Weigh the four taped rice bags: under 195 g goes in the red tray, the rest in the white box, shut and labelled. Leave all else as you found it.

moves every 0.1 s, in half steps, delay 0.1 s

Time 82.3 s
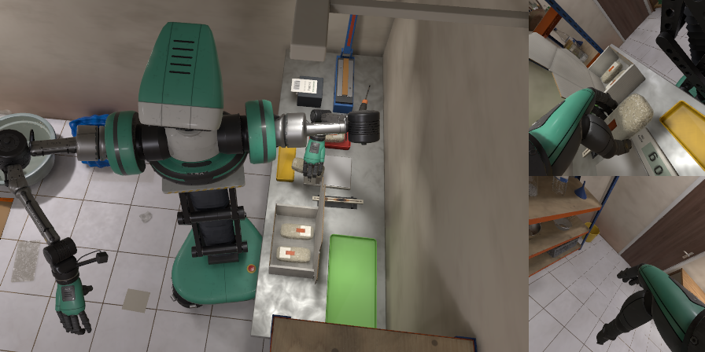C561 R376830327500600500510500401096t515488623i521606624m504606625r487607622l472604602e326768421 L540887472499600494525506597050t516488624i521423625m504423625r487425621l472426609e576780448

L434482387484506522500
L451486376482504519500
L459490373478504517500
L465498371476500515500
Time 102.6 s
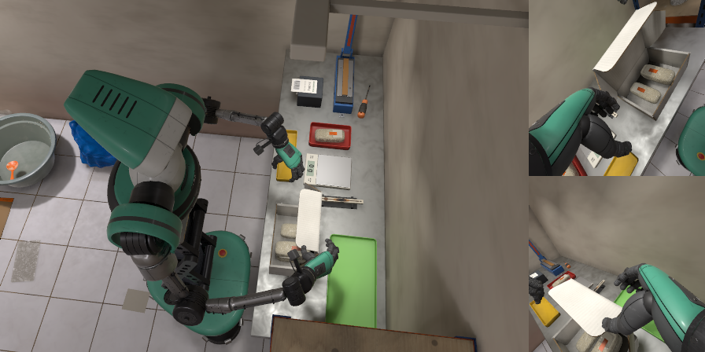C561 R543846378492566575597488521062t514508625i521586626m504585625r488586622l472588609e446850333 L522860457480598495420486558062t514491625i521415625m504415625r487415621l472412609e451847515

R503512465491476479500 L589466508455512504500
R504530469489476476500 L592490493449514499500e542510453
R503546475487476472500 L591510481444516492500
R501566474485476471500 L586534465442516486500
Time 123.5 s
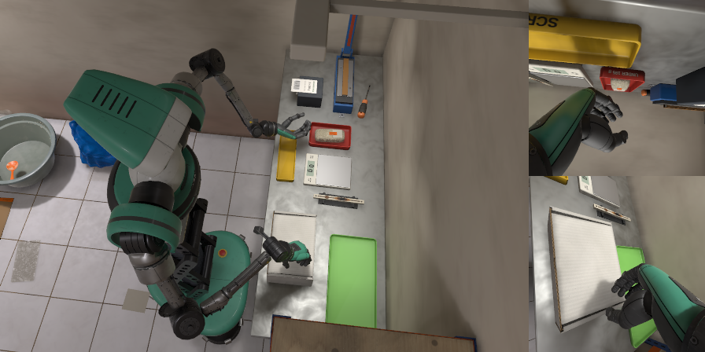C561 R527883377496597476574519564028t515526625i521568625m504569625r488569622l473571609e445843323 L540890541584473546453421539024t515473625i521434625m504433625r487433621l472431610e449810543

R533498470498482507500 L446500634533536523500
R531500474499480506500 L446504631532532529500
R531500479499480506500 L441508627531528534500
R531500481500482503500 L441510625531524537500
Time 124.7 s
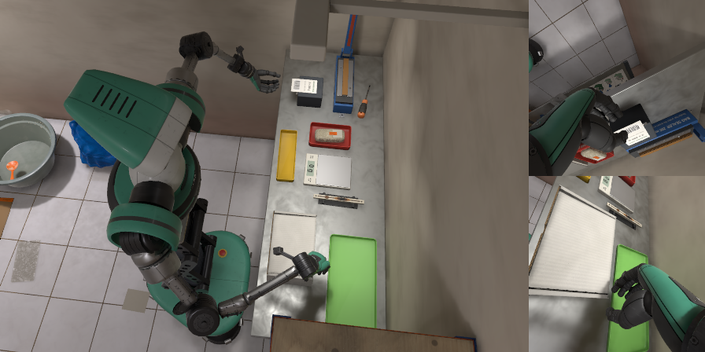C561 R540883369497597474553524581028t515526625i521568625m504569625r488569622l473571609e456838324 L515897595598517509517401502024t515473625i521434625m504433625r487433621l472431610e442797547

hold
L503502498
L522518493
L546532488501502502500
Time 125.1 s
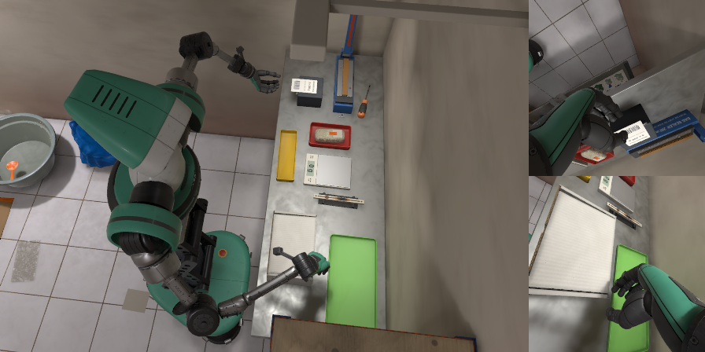C561 R540883369497597474553524581028t515526625i521568625m504569625r488569622l473571609e456838324 L516898595598517508517401502024t515473625i521434625m504433625r487433621l472431610e443799547

L566536485
L575530486
L570518487501500502500
L556506491
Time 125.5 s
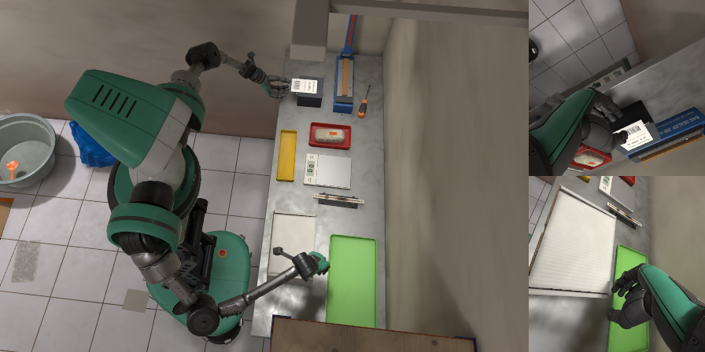C561 R540883369497596474553524581028t515526625i521568625m504569625r488569622l473571609e456838324 L530904592598518507517402501024t515473625i521434625m504433625r487433621l472431610e450809543

L532498496
hold
hold
Lt500497500i500503500m500503500r500503500l500503500
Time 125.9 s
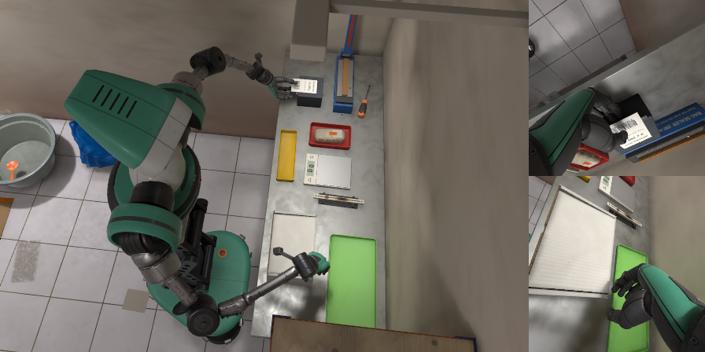C561 R540883369497597474553524581028t515526625i521568625m504569625r488569622l473571609e456838324 L534904591598518508518402501024t515473625i521434625m504433625r487433621l472431610e452811542

Lt500495500i500505500m500505500r500505500l500506500
Lt500495500i500506500m500505500r500505500
Lt500495500i500506500m500505500r500505500l500506500
Lt500495500i500506500m500505500r500505500l500506500
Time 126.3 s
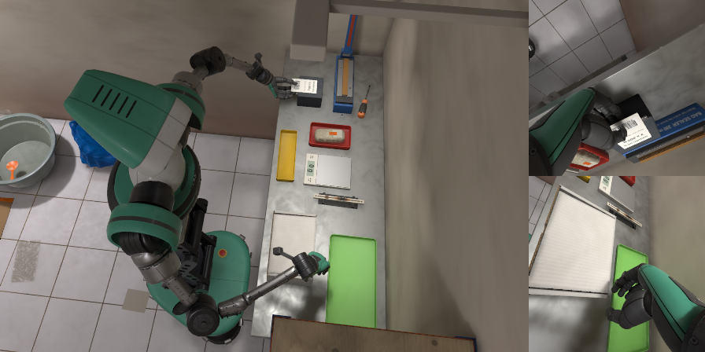C561 R540883369497597474553524581028t515526625i521568625m504569625r488569622l473571609e456838324 L534904591598518508518402501013t515468625i521440626m504439625r487439622l472437610e452811542

Lt500495500i500506500m500505500r500505500l500506500
Lt499495500i500506500m500505500r500505500l500506500
Lt499495500i500506500m500505500r500505500l500506500
Lt500500499m500506500r500505500
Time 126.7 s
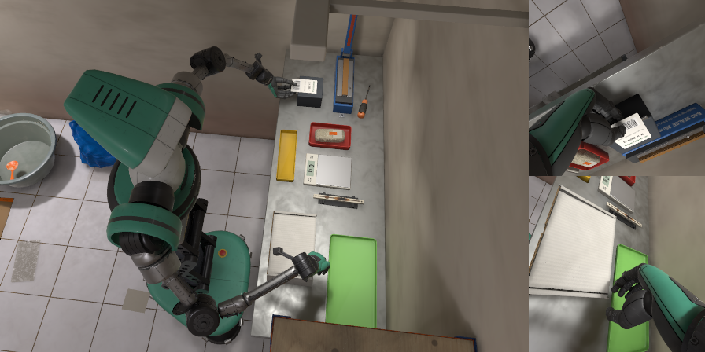C561 R540883369497597474553524581028t515526625i521568625m504569625r488569622l473571609e456838324 L534904591598518508518402501001t515463625i521447626m504445626r487445622l472445610e452811542

Lt500495498i500503498m500500499r500507500l500505499
Lt501491497i499503498m500500499
Lt501487496i499505498m500500499l500502500
Lt501488496i499504498
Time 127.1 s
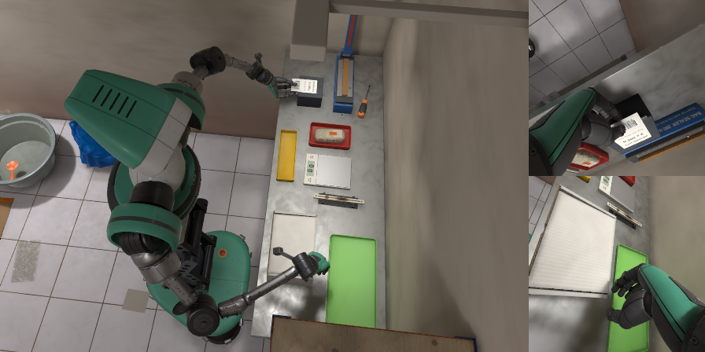C561 R540883369497597474553524581028t515526625i521568625m504569625r488569622l473571609e456838324 L534904591598518508518402501000t515461624i521449625m504447625r487451622l472450609e452811542

Li500505498r501503499
R501500502500498500500 L486502501
R504500505501496502500 L462502503
R505500506501496502500 L444492509499502498500i499506498
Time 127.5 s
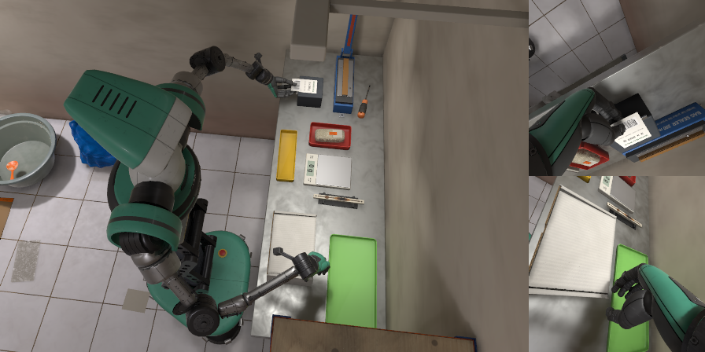C561 R541883369496597474552524582028t515526625i521568625m504569625r488569622l473571609e456838325 L533904591598517507517401501000t515460624i521448626m504448625r488453622l472450609e451810542

R503498508502496499500 L436472511496504495500l500501500
R502496509502494499500 L444444512494506489500t500492498i499509497m501502499
R503496510502492499500 L471412502493510480500t501492498m501504498
R508498511503492500500 L502400486491512474500
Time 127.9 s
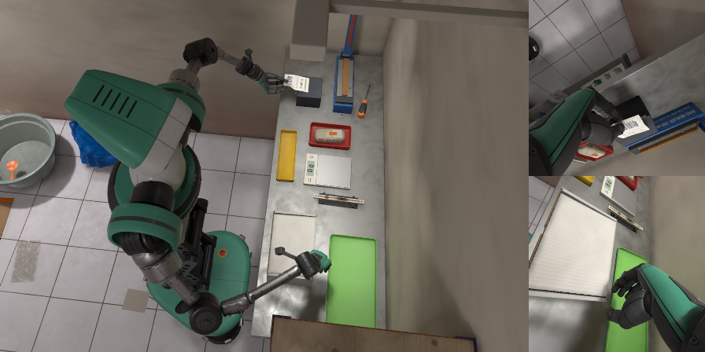C561 R541883371498597475548523584028t515526625i521568625m504569625r488569622l473571609e458838326 L523894593599511503511401504000t515459624i521449626m504446625r488454621l472451609e444800546

R514502512504492502500 L530398470488514471500i499507497
R517502512504492502500 L550412447487514472500
R515502514503490500500 L559430425485516476500
R514498515504490499500 L563454404481516482500
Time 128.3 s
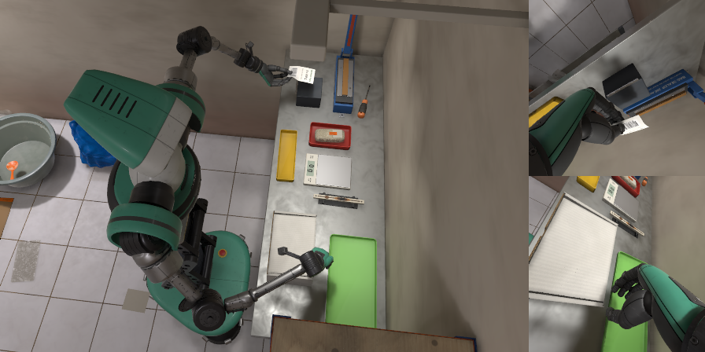C561 R544883374498597477543521588028t515526625i521568625m504569625r488569622l473571609e461837329 L532876583600493494493401512000t515459624i521449625m504447625r488454621l472451609e441791548

R512498516504490499500 L566474392480514487500
R513500518504490499500 L568492381481512492500
R514500519504488499500 L567504376482512496500
R518500517504488499500 L565510378483510500500
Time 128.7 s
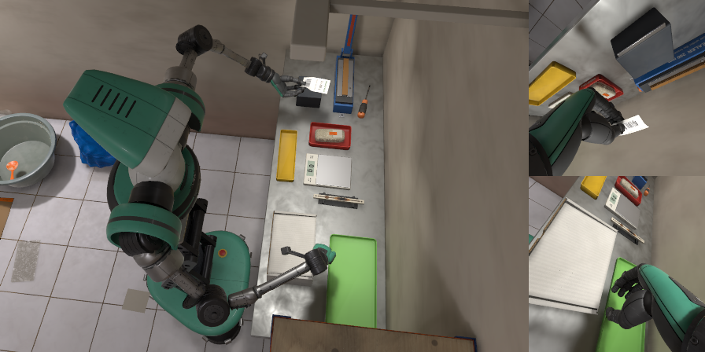C561 R547883378500598480536518592028t515526625i521568625m504569625r488569622l473571609e464837332 L547873557598484486489405528000t515459624i521449625m504447625r488454621l472451609e443793547

R516500518506488501500 L563514377484510505500
R516500518504488499500 L557516374486508508500
R513500518504488499500 L553516372487506510500
R513500518504488499500 L551516371488504511500
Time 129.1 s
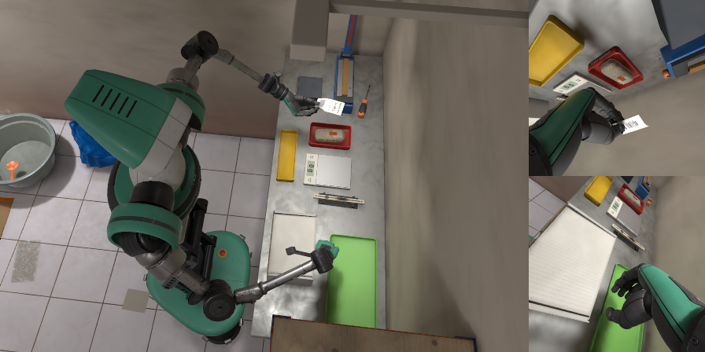C561 R550884381502599483529516595028t515526625i521568625m504569625r488569622l473571609e468836335 L557876535598487483494407536000t515459624i521449625m504447625r488454621l472451609e448799546

R513500518504488499500 L545514371491504512500e536528485
R513500518504490499500 L540510367494502515500
R513500518504490499500 L533506365496500518500
R513498518504490499500 L523500362499500521500
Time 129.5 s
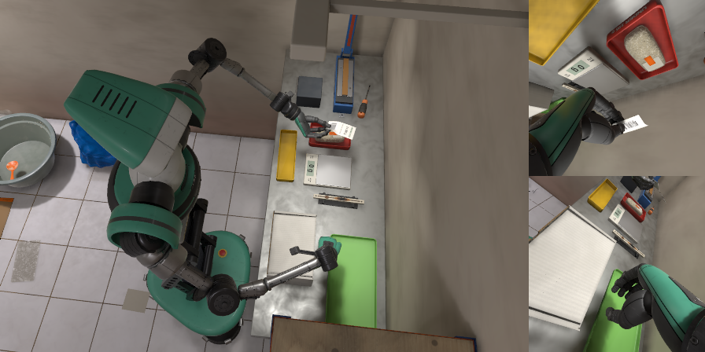C561 R553884385503599487521512597028t515526625i521568625m504569625r488569622l473571609e471835339 L567879505598498483505409541000t515459624i521449625m504447625r488454621l472451609e455805542

R512498516503488498500 L515494361501500522500
R510498517503488498500 L505486361504498522500
R512498516504490499500 L495480361507498525500m500505497e544522472
R512500519504490499500 L485472364508498527500e550516467
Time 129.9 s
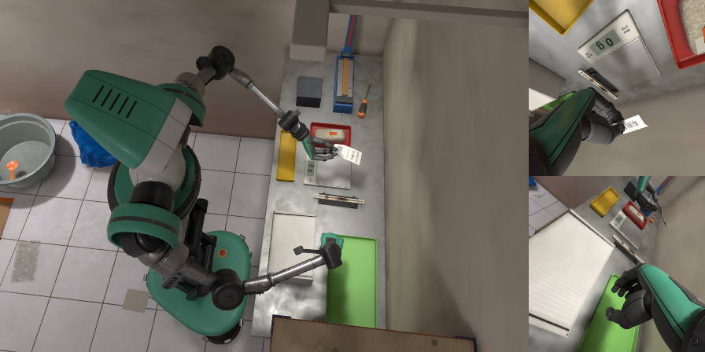C561 R555884389505599490513509599028t515526625i521568625m504569625r488569622l473571609e474833343 L568876478598514484519410539000t515459624i521449625m504447625r488454621l472451609e463810538

R512500516504490499500 L477466364511498527500e555516461
R513498518505490496500 L467466367512498526500e558518454
R511498514503490498500 L459464370514500525500e563516444
R509498516503490498500 L450464375515500524500e566516435
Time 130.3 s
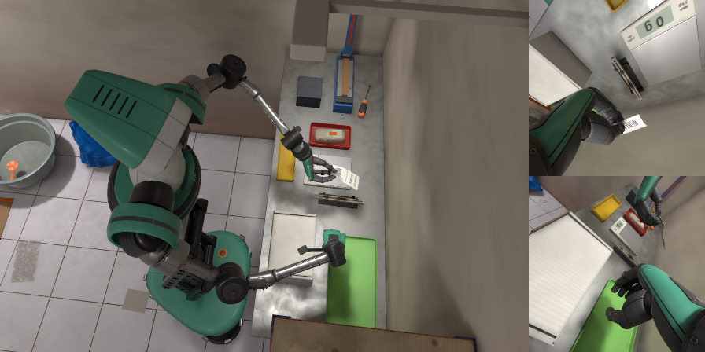C561 R557884392507599493507507600028t515526625i521568625m504569625r488569622l473571609e477831347 L563871454594530486533411533000t515459624i521449625m504447624r488454621l472451609e475813529

R508498514503490498500 L443464375517498522500e569514425
R508500514503492498500 L437468377520498520500
R507498512503494498500 L432474381522498519500
R507498510503494498500 L426486386522498516500
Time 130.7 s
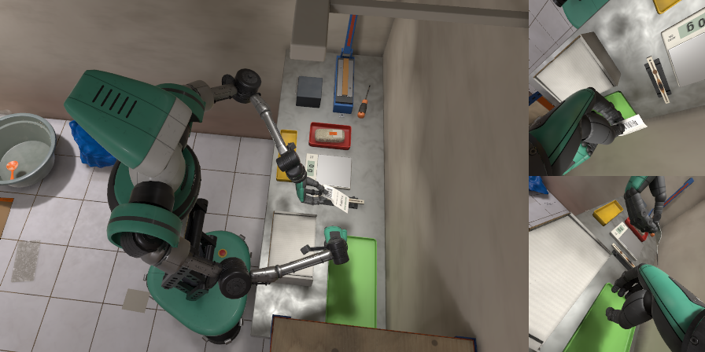C561 R559883395509600495501505600028t515526625i521568625m504569625r488569622l473571609e479830350 L550865430589544491545413521000t515459624i521449625m504447624r488454621l472451609e488816513

R506498511503494498500 L418496389524498515500
R504498509502494499500 L413512395522498513500
R503498508502496499500 L414528407522496513500
R502498506502496499500 L426540426518496511500t500492497i500505498m500502499
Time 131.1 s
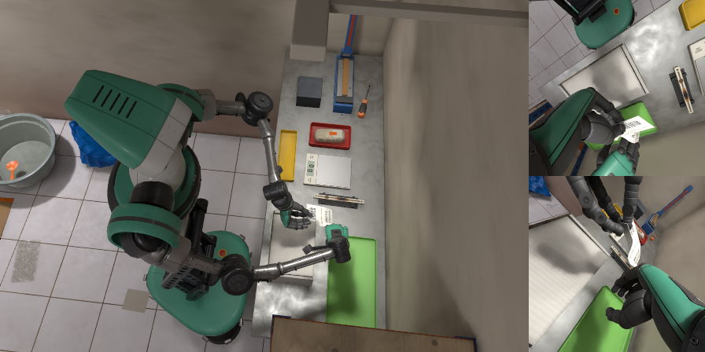C561 R560883397510599497497503600028t515526625i521568625m504569625r488569622l473571609e480828352 L532868407584554502554416508000t515459624i521449625m504450623r488454621l472451609e496820489

R503498508 L442540446513498510500t500494498i500504499m500498502
L464528469508500507500t501494498i500505499m500498502
R502500503500498500500 L483514488t501493498i499506498m500499501
hold
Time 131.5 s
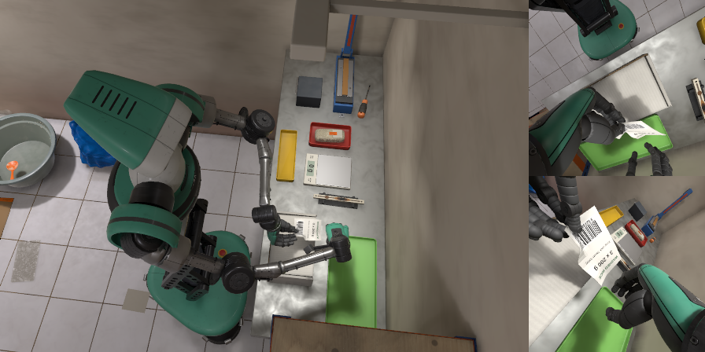C561 R561883397510599498496503600028t515526625i521568625m504569625r488569622l473571609e481828353 L525873401582557505557418504000t515459624i521449626m504448625r488454621l472451609e496823479

Lt501492497i499507497m500501499
hold
R499500498501500502500 L500500500497500500500t502492497m500501500
R501500502502496509500 L495502496487500502500
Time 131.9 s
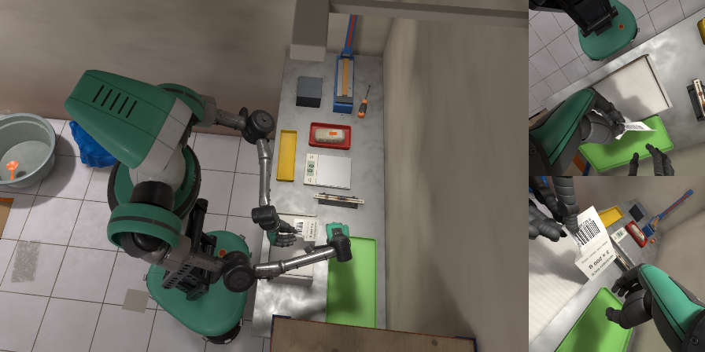C561 R561883398510599498495502600028t515526625i521568625m504569625r488569622l473571609e481827353 L526873401582557505557418504000t515459624i521449626m504449624r488454621l472451609e496823479

R506498508503492518500 L490506493475500504500
R504496512503490518500 L486512495464500505500t502491497i499508497
R497496510501494512500 L488522501454500505500
R490500503 L490528507452500506500t503490497m500501499
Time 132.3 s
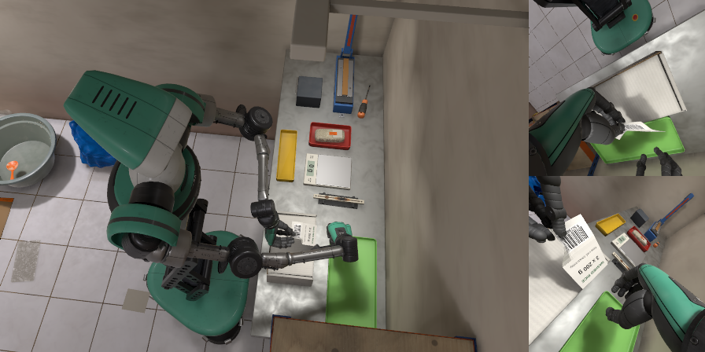C561 R561883399500600500490500599028t515526625i521568625m504569625r488569622l473571609e487818362 L523876400580559492559423523000t515459624i521449626m504449624r488454621l472451609e492827488

R484500502 L488532507456500505500i500509497e464520575
R476502501 L485534504467502503500
R466506501 L483538500
R452512503 L480542500
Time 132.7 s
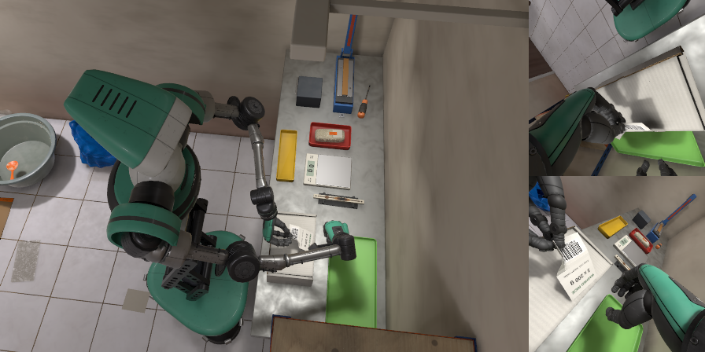C561 R555884400500600500490500600028t515526625i521568625m504569625r488569622l473571609e483825357 L520883400579557478561431539000t516459624i522450626m504450624r488454621l472451609e486831500

R438518507 L478544501500500500500
R429524509 L478542504
R429528509 L482538503
R439530509 L488532504
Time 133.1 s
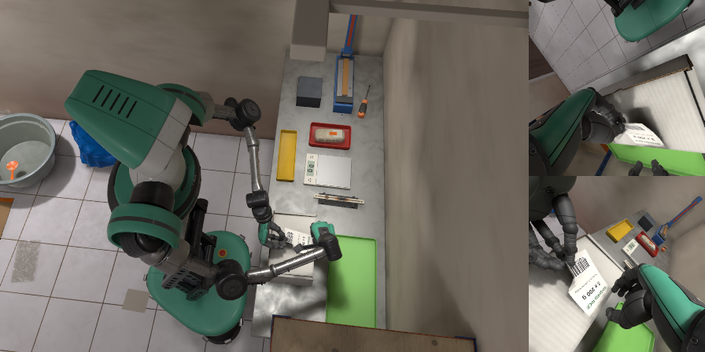C561 R542888401500600500490500600028t515526625i521568625m504569625r488569622l473571609e472837347 L516892401579557478561431539000t516459624i522450626m504450624r488454621l472451609e483835500

R453534508 L494524502
R471528505 L497516500
R487516502
hold
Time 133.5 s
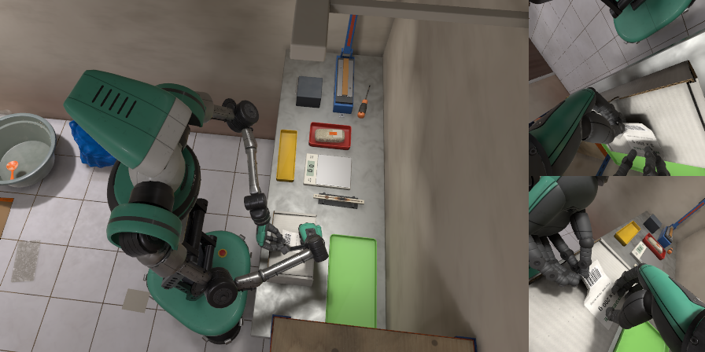C561 R537893402500600500490500600028t515526625i521568625m504569625r488569622l473571609e467841345 L516894401579557478561431540000t516459624i522450626m504450624r488454621l472451609e482836500

hold
hold
Lt504490496i498509496m500501500
hold
R504504499
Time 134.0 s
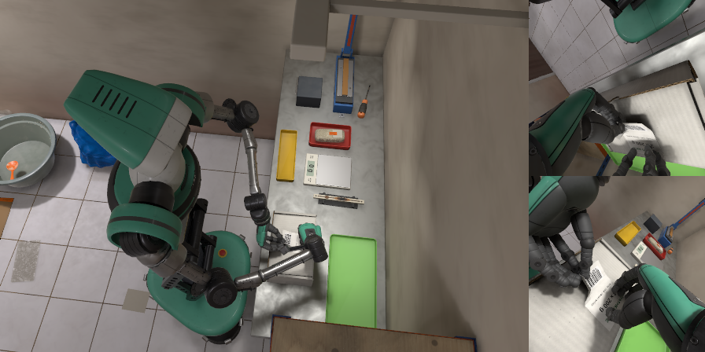C561 R537893402500600500490500600028t515526625i521568625m504569625r488569622l473571609e467841345 L516894401579557478561431539000t516458624i521450626m504450624r488454621l472451609e482836500

R512516499
R513524498
R509526498
R503528498
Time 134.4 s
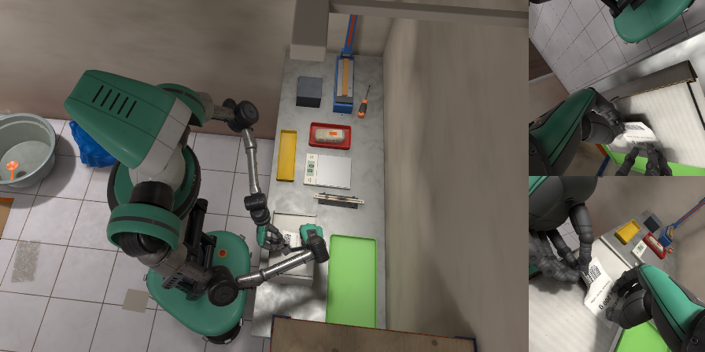C561 R539895402500600500490500600027t517526624i521568625m504568625r488569622l473571609e469840347 L516894401579557478561431539000t516458624i521449626m504450624r488454621l472451609e482836500

R500530497
R500522497t497499500m499501501
R500504497t496499500
R495492496 L504502499
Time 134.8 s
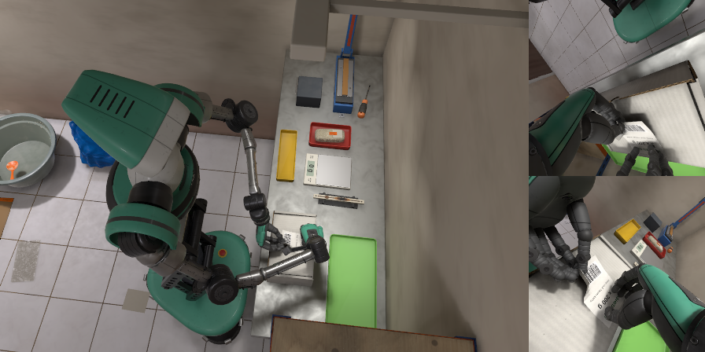C561 R539895402500600500490500600027t516526624i521568625m504568625r488569622l473571609e469840347 L516894401579557478561431539000t516459624i521449626m504450624r488454621l472451609e482836500

R486482498
R470482503t501500500
R455492507e471514472 L502498499
R455510507
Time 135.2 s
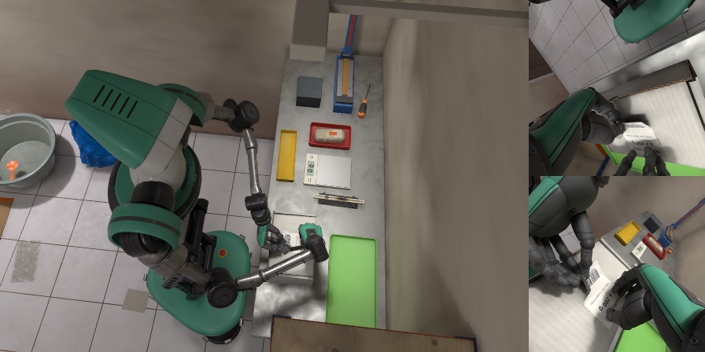C561 R534892402500600500490500600028t515525624i521568625m503569626r488569622l473571609e465842343 L516895401579557478561431539000t516458624i521449626m504450624r488454621l472451609e482836499

R470522503
R488528501 Lt504491497i499510496
R497526500
R499526498m500501500
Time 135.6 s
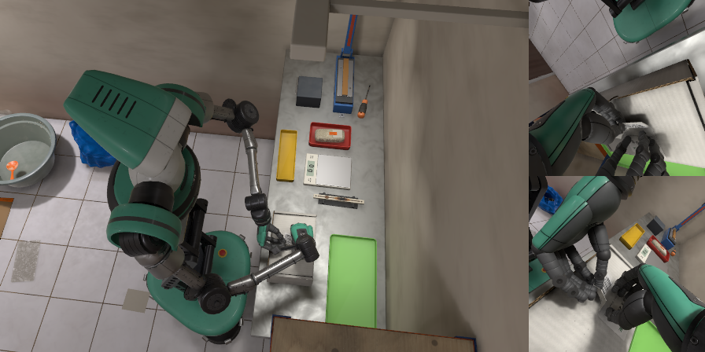C561 R530895403500600500491500600028t516525624i521568625m504567625r488569622l473571609e462844342 L516894401579557478561431539000t516459624i521449626m504450624r488454621l472451609e482836499

hold
Rt499500500 Lt502495499i499506498
R498526497t500505500i500498500m500500501 L503500500t500499500i500501500
Rt500510498i500495499m500498500 Lt500501500i500499500m500499500r500499500l500499500
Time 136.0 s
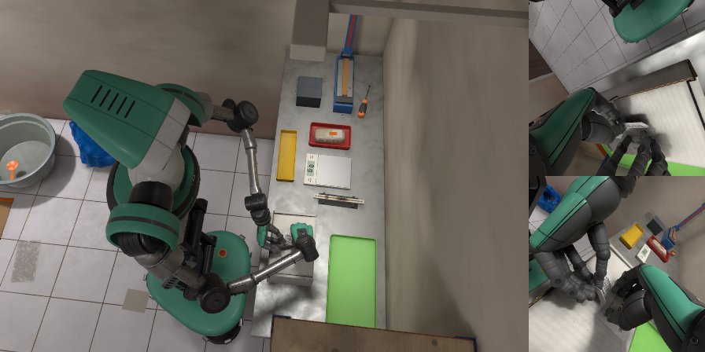C561 R530895403500600500491500600028t515524624i521568625m504567624r488569622l473571609e462844342 L516894401579557478561431539000t516459624i521450626m504450624r488454621l472451609e482836499

Rt501516496i500492498m500497499 L503500500i500497500m500498500r500498500l500498500
Lt500502499i500496500m500497500r500497500l500497500
Rt501512497i500498499m500499500 Lt501502499i501492501m500497500r500496500l500497500
Rt500505500i500501501 Lt501508500i500485500m500491501r500492500l500489500
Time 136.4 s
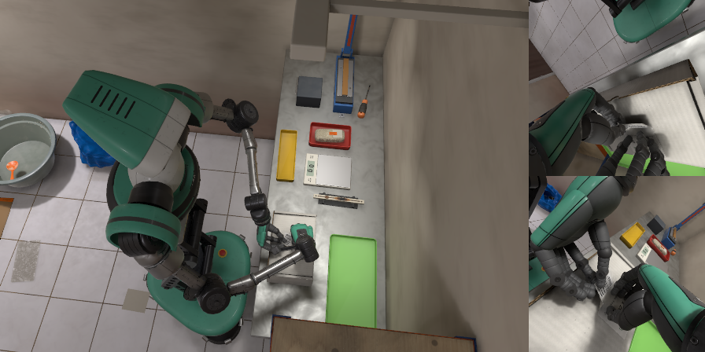C561 R530896403501600500490500600010t516536621i521559623m504563622r488567621l473571609e462844342 L516894401579557478561431539000t515462624i521450626m504447624r488451621l473448609e482836499

Rt499498502i500505502m500503502 Lt500509500i500483499m500491501r500488501l500488500
Rt499495502i500506502 Lt499505501i500487497r500489501l500492500
Rt499493502i500507502m500504502 Lt499501500i500488497l500495500
Rt499492502i500507502 L489498496i500490499
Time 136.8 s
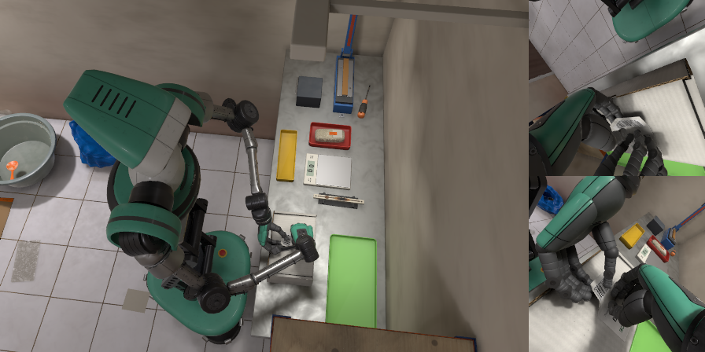C561 R530896403500600501490499600009t517537621i521559623m504563622r488568621l473571609e462844342 L517895401579557478560431539016t515470624i521438623m504438625r488439622l473437609e482836500

Rt499491503m500505503 L480496497t500499500i499491501
Ri500508503 L469496499i499494501
Rt498491503 L462494499i500495501
Ri500507502 L457494500i500496502
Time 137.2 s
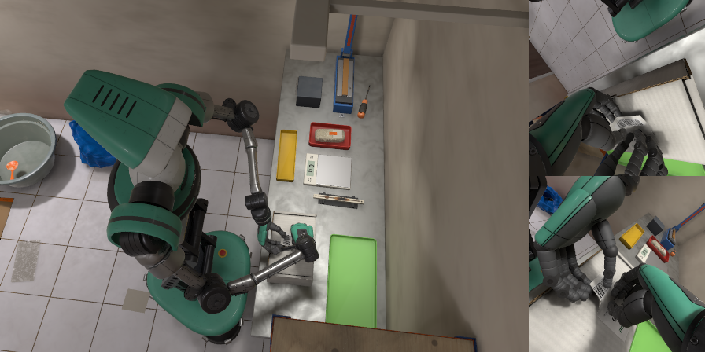C561 R530896403500600501490499600011t519536622i521560623m504563623r488568622l473571609e462844342 L516894402580557479560430540018t515469624i521434624m504438625r488438622l473435609e481836500

Rt496492502 L454492499i500497502e495500506
L470494503i500501502
Rt497492502 L488500501i500503501
Li500506500
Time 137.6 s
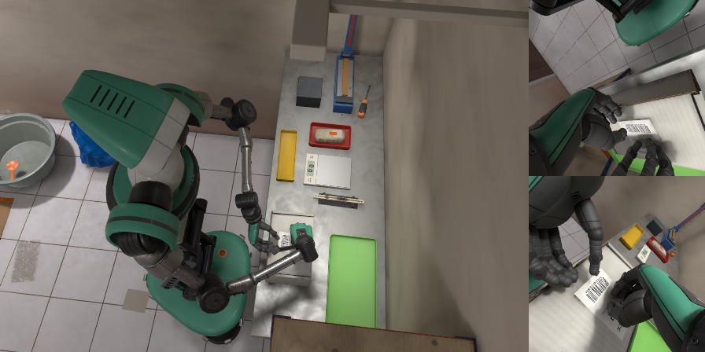C561 R529896403500600501490499600013t518535622i521562624m504564623r488569622l473571609e462844342 L508892402579557478561431540019t515469624i521432626m504438625r488438622l473435609e480837501

L504502499
Ri500506502 Li500503499
hold
hold
Rt497492502
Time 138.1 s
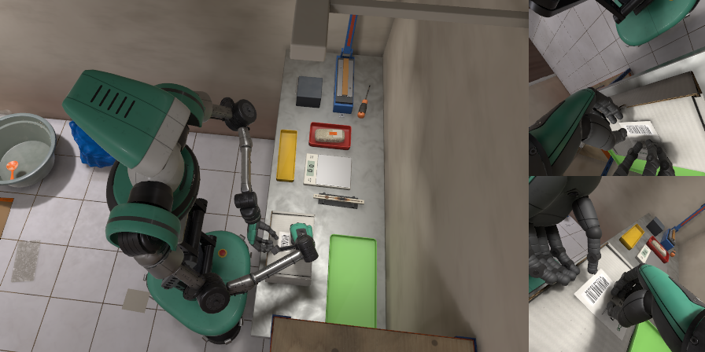C561 R530896403500600501490499600013t518534622i521562624m504564623r488569622l473571609e462844342 L508892402579557478561431539016t515469624i521438625m504438625r488438622l473435609e480837501

L507502500
hold
hold
hold
R502504496 L490482507500500503500t500505500i500495500m500494500r500494500l500495500
